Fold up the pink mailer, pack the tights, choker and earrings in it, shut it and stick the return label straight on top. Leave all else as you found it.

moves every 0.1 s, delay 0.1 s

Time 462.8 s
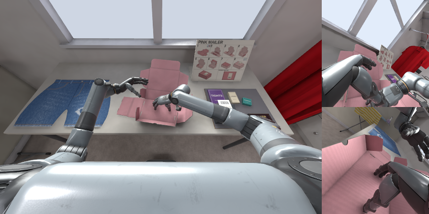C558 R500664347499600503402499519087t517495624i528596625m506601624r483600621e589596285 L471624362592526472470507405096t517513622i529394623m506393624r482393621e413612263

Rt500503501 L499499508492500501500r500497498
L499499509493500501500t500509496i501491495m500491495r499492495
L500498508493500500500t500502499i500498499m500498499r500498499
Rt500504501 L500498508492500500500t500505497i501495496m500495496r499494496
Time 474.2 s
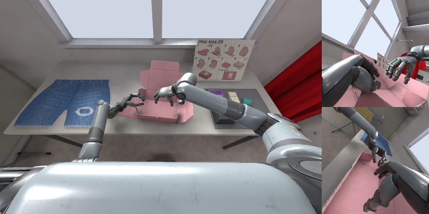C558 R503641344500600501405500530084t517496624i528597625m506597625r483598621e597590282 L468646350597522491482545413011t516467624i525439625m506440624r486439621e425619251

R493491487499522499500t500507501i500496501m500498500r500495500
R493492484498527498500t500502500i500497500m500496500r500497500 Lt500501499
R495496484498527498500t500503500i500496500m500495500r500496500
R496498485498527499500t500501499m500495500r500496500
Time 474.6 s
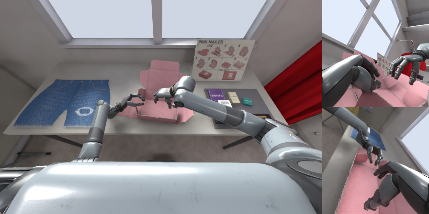C558 R501638339502600499416502555077t517500624i528594625m506595625r483593621e596595278 L468646350597522491482545413010t517466624i525439625m506440624r486439621e425620252

R496498486498526499500i500497500m500495500r500495500
R497499485498526499500t500503500i500496500m500495500r500495500
R497499485498526499500t500504500m500495500r500495500 Lt499502500
R496498485498526498500t500505500i500497500m500496500r500496500
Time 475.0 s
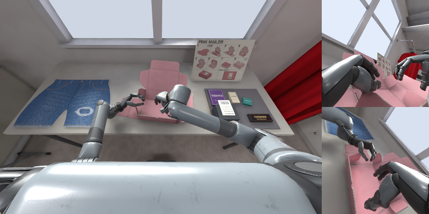C558 R499637333502600495445505583071t517502624i527590625m506588625r484588621e591603272 L468646350597522491482545413010t517466623i525439625m506440624r486439621e425619252

R497499486497526498500t500505500i500496500m500496500r500496500 Lt499503501
R497503486497526498500t500504500m500496500r500496500
R497509486498525498500t500504500i500496500
R498517491499517499500t500504500i500496500
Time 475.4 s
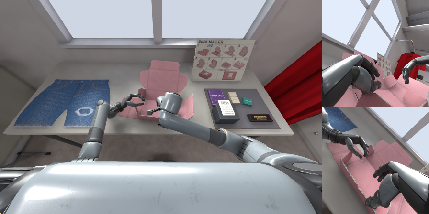C558 R498637326501600491482509598060t517508624i527585625m506583625r484583621e582611268 L468646350597522491482545413011t517467624i525439625m506440624r486439621e425619252

R499525496499507499500t500501500i500500499
R500528499t500507500i500497500m500497500 Lt499501500
R500529499t499500500i500499500m500499500e504500495
R500529500t500507499i500495500m500498499e505500496
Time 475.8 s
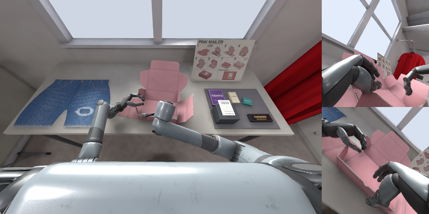C558 R497646323501599489498511599054t517511624i527583625m506581625r484581621e578614264 L468646350597522491482545413011t517468624i525439625m506440624r486439621e425619252

R500528500t500499500i500499500m500501500e503501495
R501524500i500501500
R501520500
R500513500i500501500m500501500
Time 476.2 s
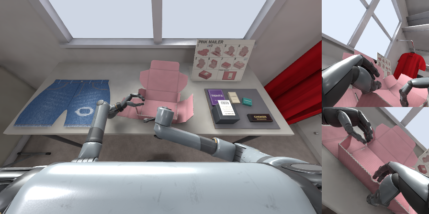C558 R497658323501599489498511599050t517514624i527580625m506580625r484581621e579614262 L468646350597522491482545413011t517467624i525439625m506440624r486439621e425619252

hold
Lt498501500
hold
hold
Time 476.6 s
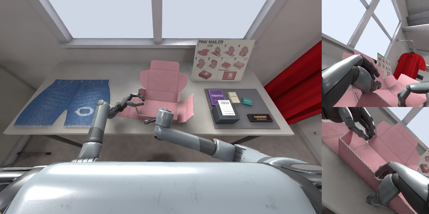C558 R497661323501599490498510599052t517513624i527581625m506581625r484581621e579615262 L468646350597522491482545413011t517467624i525439625m506440624r486439621e425619252

R500504500 Lt499500500
R500510500
R500512500
R501515498
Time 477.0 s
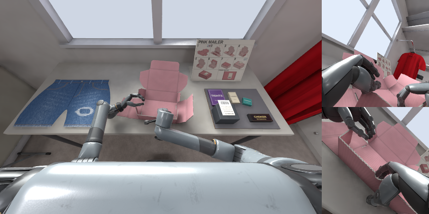C558 R497662324500600491498509600051t517513624i526579624m506580624r484581621e579615262 L468646351597522491482545413010t516466624i525439625m506440624r486439621e425620252

Ri500503501 Lt500502500
R501513498
R501513498496500499500i500505501m500503501
hold
R501513497i501506501m500504501
